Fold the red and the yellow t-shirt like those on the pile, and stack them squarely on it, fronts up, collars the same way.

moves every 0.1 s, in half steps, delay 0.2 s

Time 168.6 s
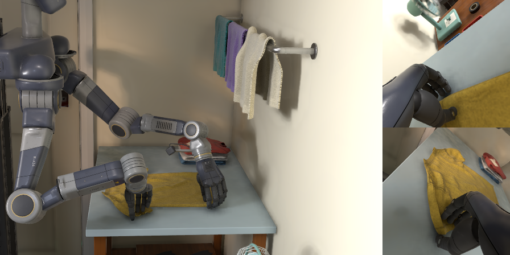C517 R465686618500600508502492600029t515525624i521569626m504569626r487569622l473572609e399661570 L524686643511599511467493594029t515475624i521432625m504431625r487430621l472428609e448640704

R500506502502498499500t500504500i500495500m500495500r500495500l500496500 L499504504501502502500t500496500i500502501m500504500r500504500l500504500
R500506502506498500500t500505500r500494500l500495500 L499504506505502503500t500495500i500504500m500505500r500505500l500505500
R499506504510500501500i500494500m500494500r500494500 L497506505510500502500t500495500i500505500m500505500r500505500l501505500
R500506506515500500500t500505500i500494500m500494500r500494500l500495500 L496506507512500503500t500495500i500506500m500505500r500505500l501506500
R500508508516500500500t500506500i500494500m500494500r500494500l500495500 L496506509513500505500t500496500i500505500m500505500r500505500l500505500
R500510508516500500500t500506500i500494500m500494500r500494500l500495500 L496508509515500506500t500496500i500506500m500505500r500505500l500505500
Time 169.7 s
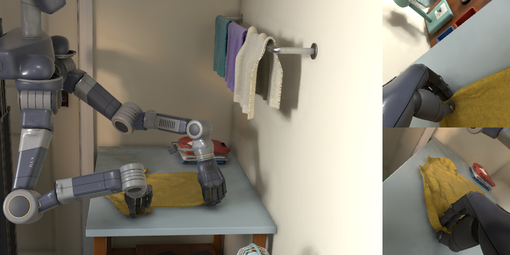C517 R465685619501597524502476597007t515533624i521555626m504555626r487555622l473560609e396663573 L523686644506597525468478592006t515464625i521444625m504443625r487442622l472441609e452634700

R498508508510500501500t500503500l500495500 L496504507512500503500t500493500i500505500m500506500r500505500l500506500
R499508506508500500500t500504499i499495498m500498499r500498500l500493500 L496506507509500504500t500491499i500505499m500507499r500505500l500506500
Rt502516494i498488496m500494497 Lt501489496m500504498r500505500
R499508504t503527487i497482492m501491494 Lt502475491i499512496m501507496
Rt504530485i497480491m501490494 Lt504463483i498518492m502510494
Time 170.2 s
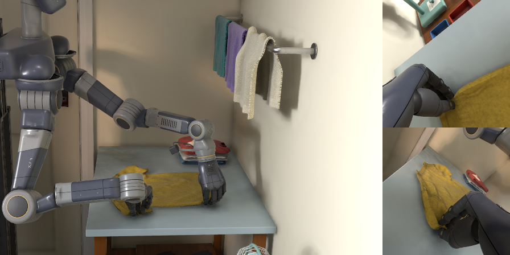C517 R465686620501593535502465593000t515539624i522552626m504550626r487547621l472551610e394664576 L523686645502594534468468589000t515463627i521449626m503450627r487451622l472450610e454629696

Ri497480491 Lt505460481i498519491m501511494
L497504505i497519491
Lt505461481
hold
hold
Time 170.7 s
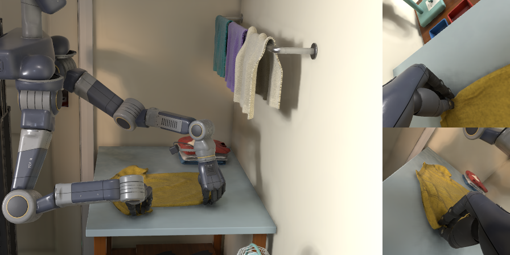C517 R465686621501593536502464593000t515541623i522551626m505550626r487547621l472549609e394664576 L523686645502594535469468589000t514461626i521449626m502450626r487453622l472451609e454629696

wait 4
R498490510497500497500 L498494508492502498500
R496474517493502494500 L497484512484504496500
R494462525492502492500 L497478514481506495500
R493462529492502492500 L495476513481504495500t504470487i497514494m503509496
R492464533492502492500e503504511 L494478515483504496500t503478492i498510496m503506497
